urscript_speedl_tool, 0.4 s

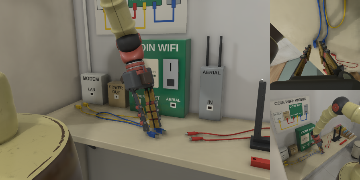R 40 307 732, 22 94 -26, 76 0 65, 29. Camera 350, -1 25 97, 100 3 0

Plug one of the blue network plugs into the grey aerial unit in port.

speedl(in_tool([0.013, -0.001, 0.035, 0.00, 0.00, 0.00]), a=5)
rq_move(199)
